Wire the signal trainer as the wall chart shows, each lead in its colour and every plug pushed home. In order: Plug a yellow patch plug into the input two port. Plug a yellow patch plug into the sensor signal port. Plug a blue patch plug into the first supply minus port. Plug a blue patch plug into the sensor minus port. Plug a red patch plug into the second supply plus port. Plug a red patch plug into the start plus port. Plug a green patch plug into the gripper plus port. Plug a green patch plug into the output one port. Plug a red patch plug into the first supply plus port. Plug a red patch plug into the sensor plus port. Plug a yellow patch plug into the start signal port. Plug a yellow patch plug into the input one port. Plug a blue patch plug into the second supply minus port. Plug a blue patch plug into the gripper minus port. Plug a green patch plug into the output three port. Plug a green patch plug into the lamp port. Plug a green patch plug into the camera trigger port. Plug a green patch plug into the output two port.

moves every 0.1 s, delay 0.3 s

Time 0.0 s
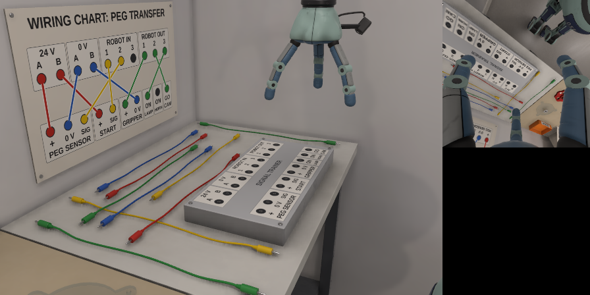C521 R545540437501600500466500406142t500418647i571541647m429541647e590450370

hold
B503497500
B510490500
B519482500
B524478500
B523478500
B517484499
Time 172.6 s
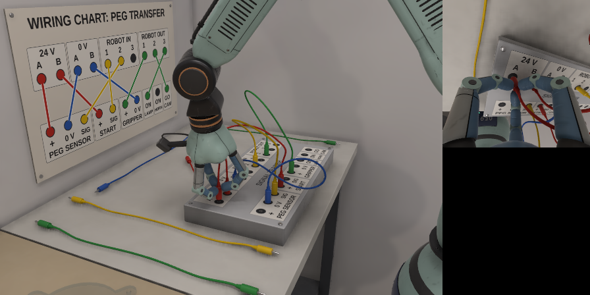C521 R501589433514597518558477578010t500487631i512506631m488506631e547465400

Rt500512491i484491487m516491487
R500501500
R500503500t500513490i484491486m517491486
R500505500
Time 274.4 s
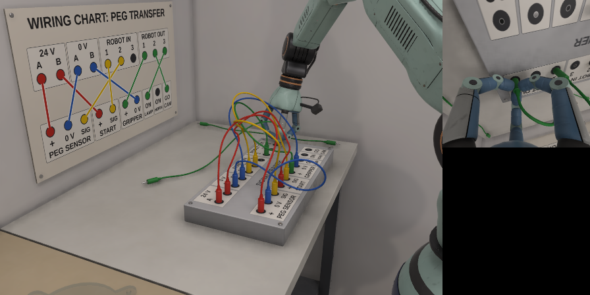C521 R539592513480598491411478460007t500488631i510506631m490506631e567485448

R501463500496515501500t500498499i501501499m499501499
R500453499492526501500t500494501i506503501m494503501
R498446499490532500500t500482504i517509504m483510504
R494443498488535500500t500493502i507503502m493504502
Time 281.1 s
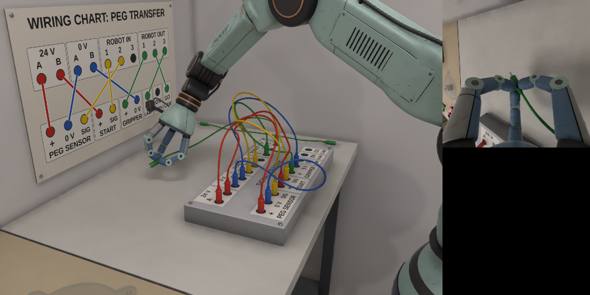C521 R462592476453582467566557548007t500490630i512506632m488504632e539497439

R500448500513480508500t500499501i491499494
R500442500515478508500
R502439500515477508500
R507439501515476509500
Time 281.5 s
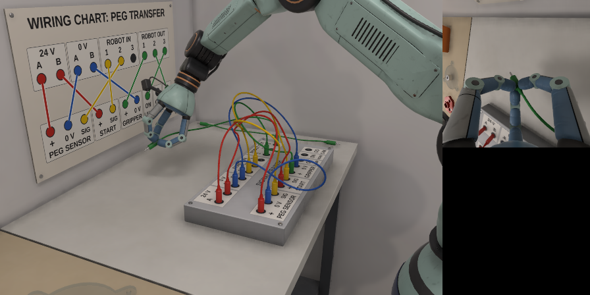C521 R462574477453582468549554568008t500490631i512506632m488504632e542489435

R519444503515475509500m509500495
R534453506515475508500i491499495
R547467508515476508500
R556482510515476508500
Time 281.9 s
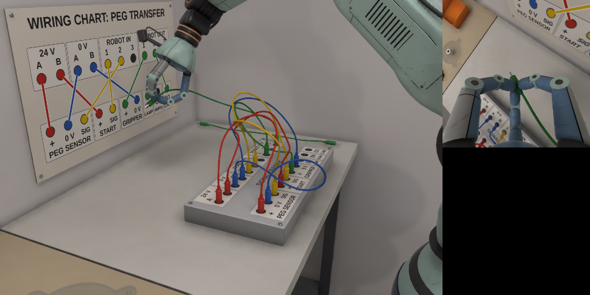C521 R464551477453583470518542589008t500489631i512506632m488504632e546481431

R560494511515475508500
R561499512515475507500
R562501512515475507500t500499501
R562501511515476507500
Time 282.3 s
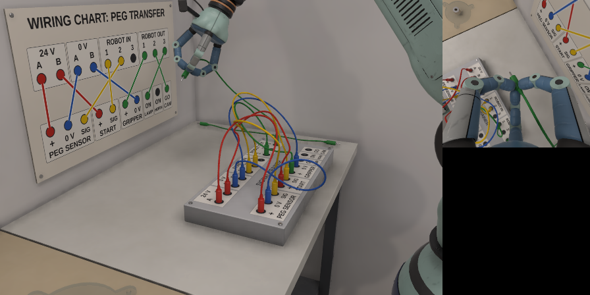C521 R486538481452584473479520596008t500489631i512506632m488505632e558470426

R563501511515475507500
R563501511515475506500
R563501511516475506500
R562502511516476506500
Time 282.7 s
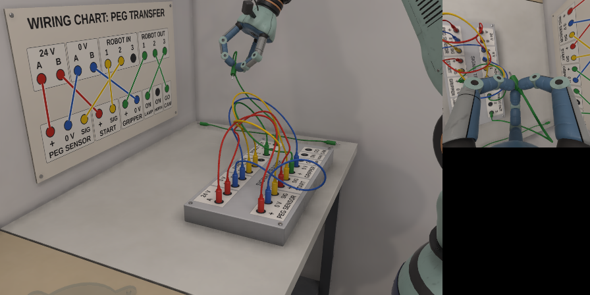C521 R513538486452584474444493582009t500488632i512506632m489505632e569464423

R561502511515476506500
R562501512515475506500i491500495
R562504511515475506500
R563508510515475506500
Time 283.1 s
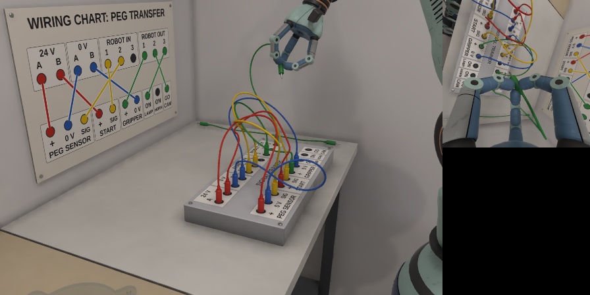C521 R540538491452584476420469552009t500488632i512506632m489505632e577461423

R551519507516475506500t500500499
R529538500516476506500
R504551494515476506500t500503497i493497496m507498496
R483555490516475506500
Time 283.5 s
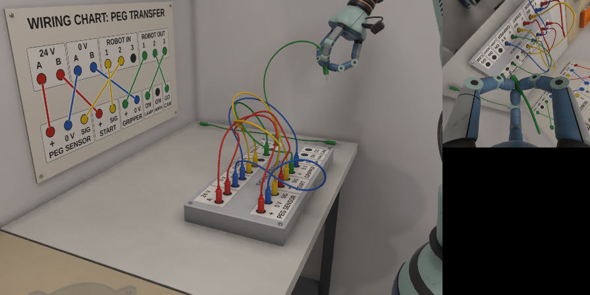C521 R566540495451584478413452510009t500488632i512506632m488505632e586462427

R472552488514479505500
R469550487509487503500
R471545489505493501500t500501500
R477536491
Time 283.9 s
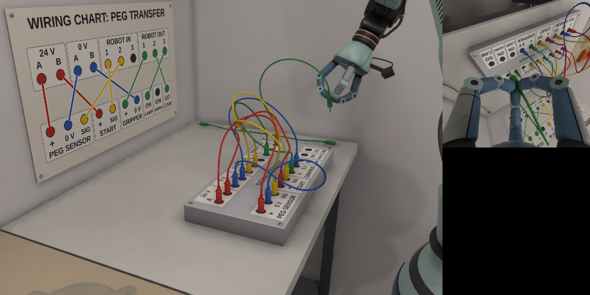C521 R564565492450584479425446463008t500490630i512506632m488505632e586466433

R483526493501500500500m507498495
R488518495i493498495
R492511497
R496506498
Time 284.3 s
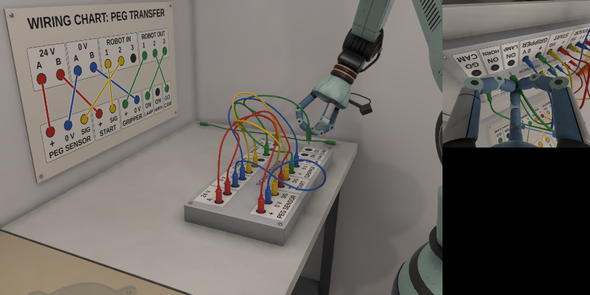C521 R554580488450584479428447455008t500490630i512505632m488505632e582469436

hold
Ri492498495
hold
Rm508498495
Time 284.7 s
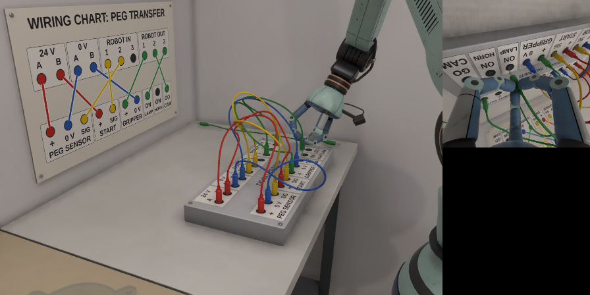C521 R551584486450584480428447455008t500490630i512505632m488505632e580471438

hold
Ri492499495
hold
Rt500500501
hold
R500502499500500502500
R499506497501500505500
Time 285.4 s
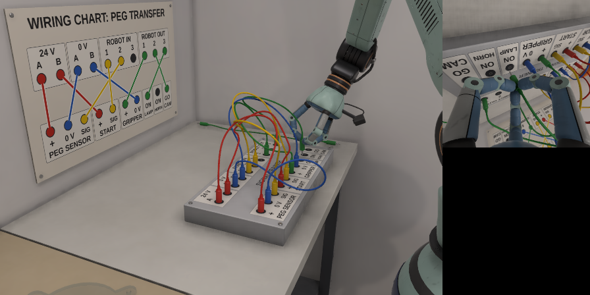C521 R551584486450584480428447455008t500490630i512505632m488505632e580470438

R499508497502500506500m508499495
R499506499
R500505500
R500505500
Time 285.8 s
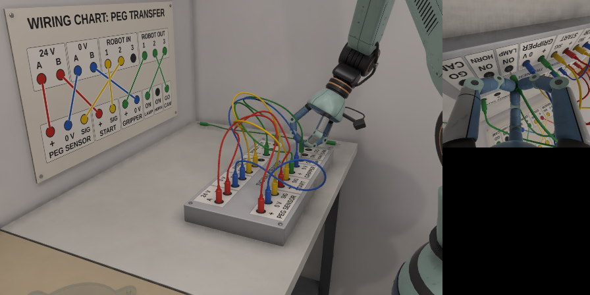C521 R551586486445582481431443455008t500489631i512506632m488505632e581471439

R500505500
R500505500
R500505500
hold
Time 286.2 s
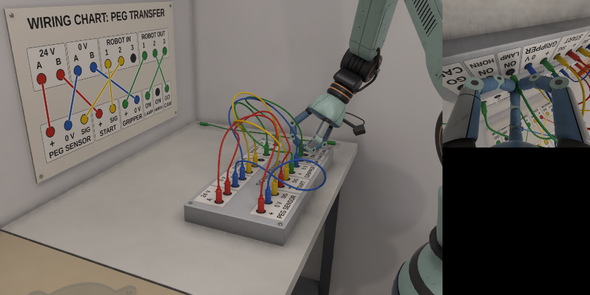C521 R550588486445581481432443454008t500489631i512506632m488505632e581472440

hold
hold
R499502499501499493500i496499498m505499498
R498502499503498485500i499500500m501500500
R496501498504497482500t500498500i502501500m498501500
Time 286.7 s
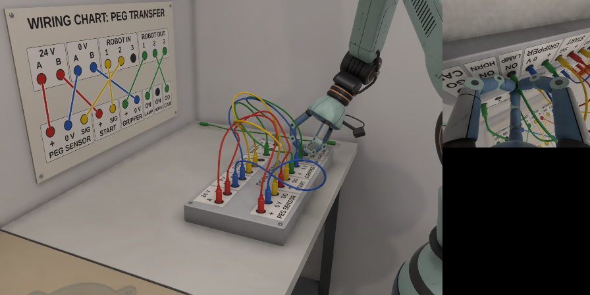C521 R550589486445581481432443454008t500490631i511506632m488505632e581473441

R496501498504497483500
R497501499504497482500t500498500
R497501499504498483500
R497500500503499490500i499500500
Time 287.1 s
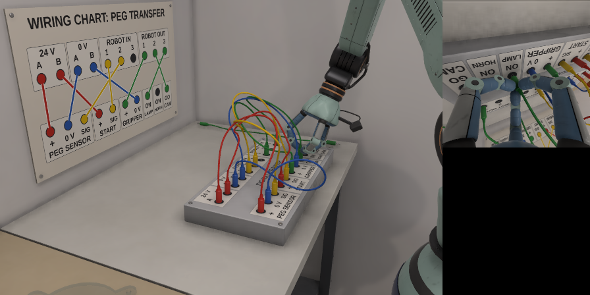C521 R550590485460590483424457451009t500489631i512506632m487505632e577470437

Rt500499500
hold
Rt500499501i497498501m504499501
hold
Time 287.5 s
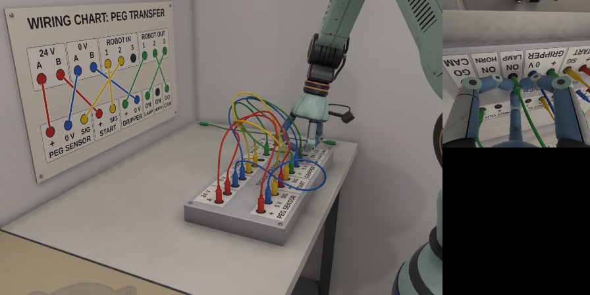C521 R550590485481597488419477446013t500487631i513507632m486506632e571469432

Rt500499501i499500500m502500500
R501501500t500504498i495498496m505498496
R502503501t500508494i490495491m510495491
R501505501t500510493i487493489m513494489
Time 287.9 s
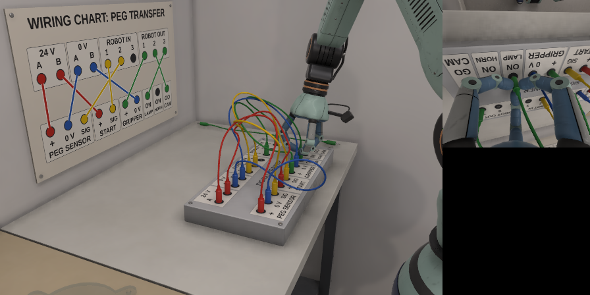C521 R550590485481597488419477446010t500486632i511506633m488506633e571469432

R500506500t500510494i487492490m513493490
R499507499t500511494i486491489m514492489
R499508500t500512493i484490488m515491488
R499509500t500513492i484489486m516490486
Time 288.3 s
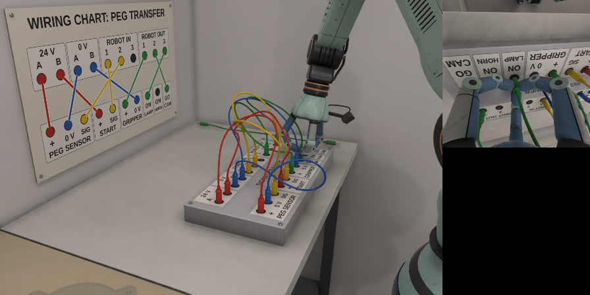C521 R550591485481597488419477446008t500488630i510506630m490506630e571469433

R499508500
Rm516490487
hold
hold
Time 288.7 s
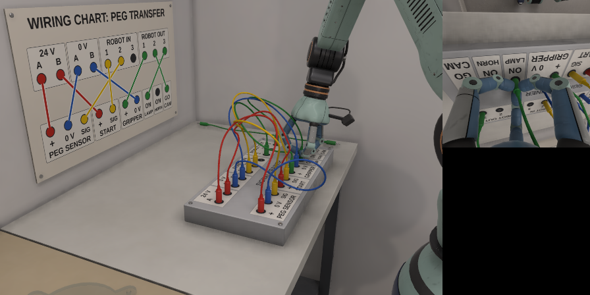C521 R551593485481597488419478446008t500488630i510507630m490506630e571470434

R499502499
R499499499t500509495i487491491m512492491
R499498500t500503498i495497497m505497497
R499496500t500499499i500501500m500501500
R499487500t500497499i502502500m498502500
R500475500t500501499i499500499m501500499
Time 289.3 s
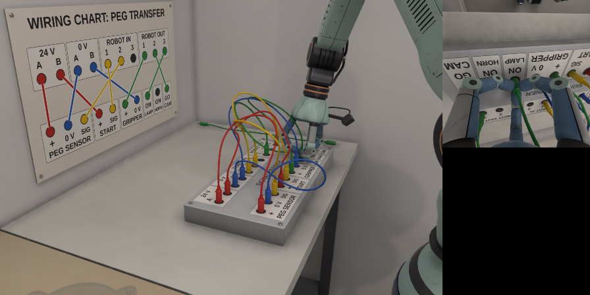C521 R551592485481597488419478446008t500488631i510506631m490506631e571469433

R500460499t500499500i501501500m498501500
R500449500t500494501i506503501m494504501
R500440500t500481503i518509503m482510503
R501437502500500499500t500479510i524513514m477513514
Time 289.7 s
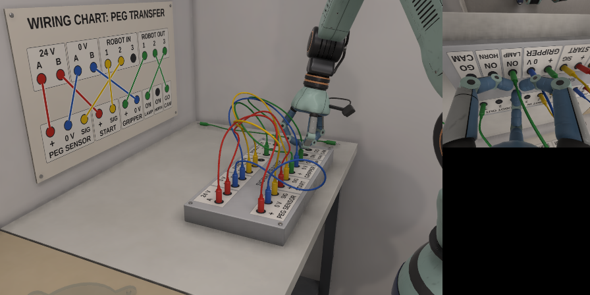C521 R550585485481597488419477446010t500486630i511507631m489507631e572467430

R506438510500502496500t500476515i520511513m480511513
R513448521501505492500t500488510i506503502m494503502
R521478536503509487500t500496503i503502501m496502501
R528507548504511483500t500502499i497498494m503498494
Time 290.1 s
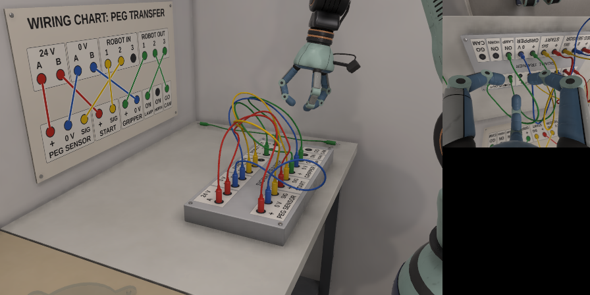C521 R551555487483598489417480447058t500464640i533519643m468519642e576458416

R530527551505512482500t500507493i497498494m503498494
R530535550506513482500t500514488i492495491m509495491
R529537549506513482500t500511490i490494494m510495494
R528539549506512481500i491495497m510495497
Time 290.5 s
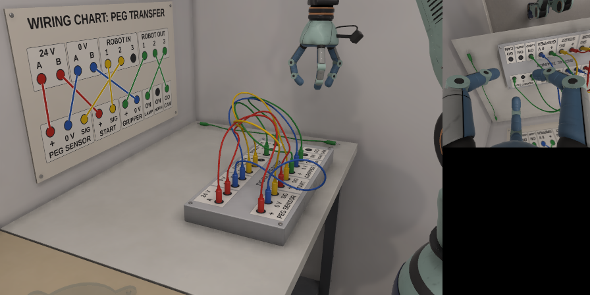C521 R563553506505600496408503460057t500462643i531518638m469518638e575464427

R528542548506512481500t500502498i495497499m505497499
R526544544506512481500t500502500i495497500m504497500
R522550538506512481500t500503500m503498500
R516554530506511482500t500505500
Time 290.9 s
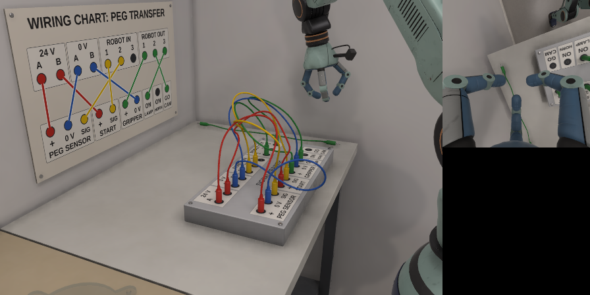C521 R576569527531595500407530479034t500473633i521512633m479512632e572481447

R509549518505509486500t500504499i498499499m502499499
R504540507504506490500t500508497i492495495m508495495
R502529502t500501499i497498499m502499499
R500520500t500504498i493496496m507496496
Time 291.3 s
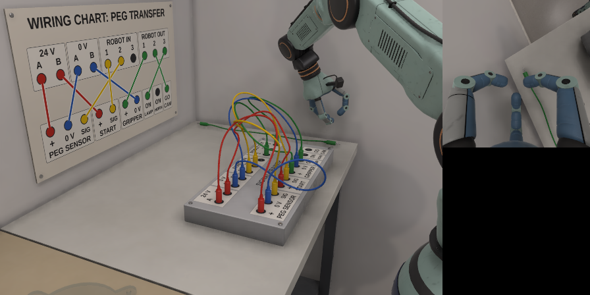C521 R584587540552586499415552495027t500477633i518511633m482511632e569500460

R500512500501500500500t500498502i504502503m496502503
R500506500
Ri505503503
hold
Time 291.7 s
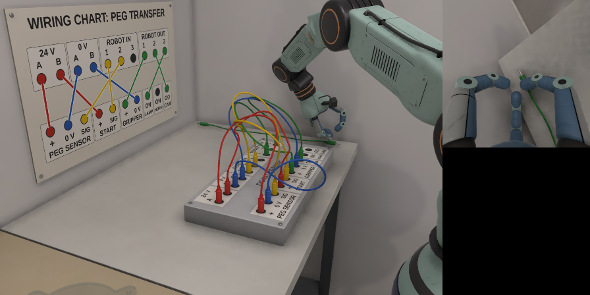C521 R585598541557582499418557500016t500481631i513507630m487507629e567511464

hold
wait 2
R499505500
R498509500
R498511500
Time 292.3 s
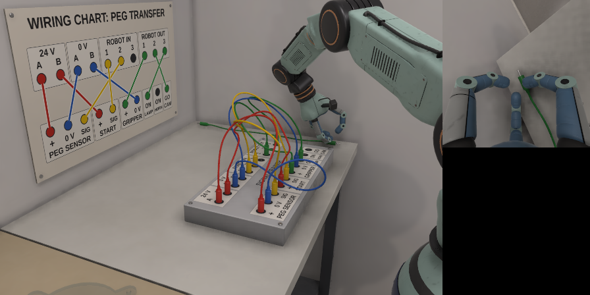C521 R585599541557582500418557500025t500479633i517510633m482510633e567512464

R499510500
R500509500500500499500
R500506500
R501506500
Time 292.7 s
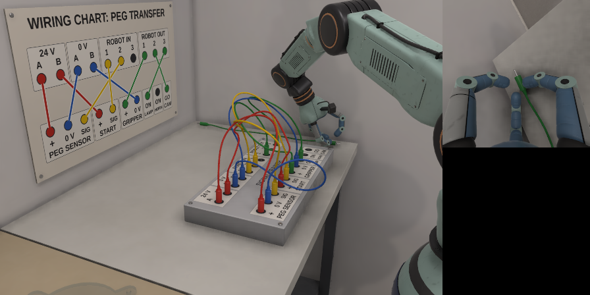C521 R584602541557582500418557500025t500479633i518510633m482510633e567514465

Rt500506500i496500501m505500501
hold
Rm505500501
Rt500504500i495500500m505500500
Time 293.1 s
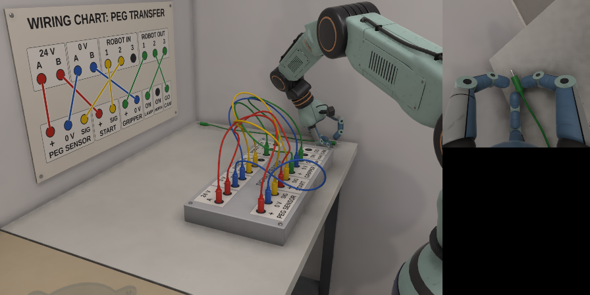C521 R583604541557582500418557500022t500480633i517507632m482508632e566515465

Rt500504500i495500500m505499500
Rt500501500i495500500m505500500
Rt500501498i497500498m503500498
Rt500503497i495499496m505499496
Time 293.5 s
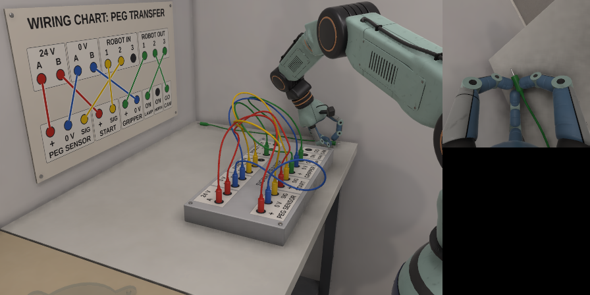C521 R584604541557582500418557500013t500486633i514505632m486505633e566515465

R502502500
R502498500m504500498
R500491500
R496483500t500501500i494498497
R493479500m505499498
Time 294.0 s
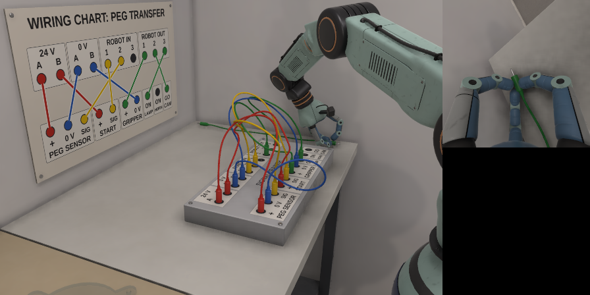C521 R584604541558582500418558500011t500487631i514506632m488505632e566515465

R493477500i493497496m505499497
R495481500t500501500i492497495m506499496
R498492500t500502499m507498496
Ri491497494m508498496
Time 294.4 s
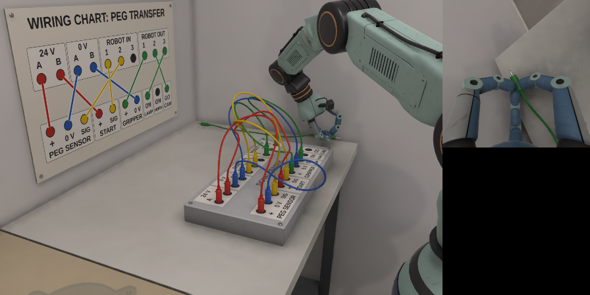C521 R582596541558582500418558500010t500488631i513506632m488505632e566511463

Ri490496493m508498495
Rt500502499i489496492m509498494
R500494500500499504500
R501485500501498509500
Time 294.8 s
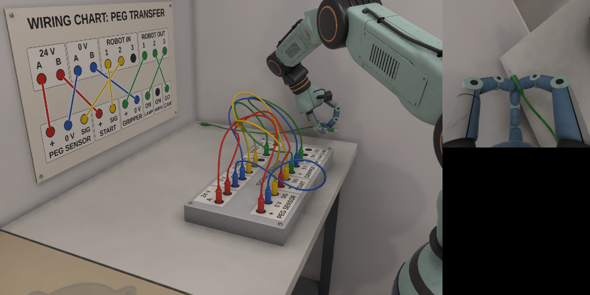C521 R581593541558582500418558500009t500489630i513505632m488504631e566510463

R501478497502497517500t500501500m509499495
R500476493502496526500i490496493
R499478488502495532500
R496483484503495533500
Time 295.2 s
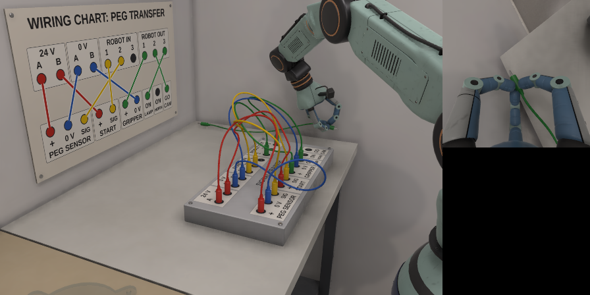C521 R581590541553585501415553499009t500489630i513505632m488504631e567505462

R494487481503495533500
R494491479503495534500
R495495478503495534500t500500501i490497493
R494497478503495533500
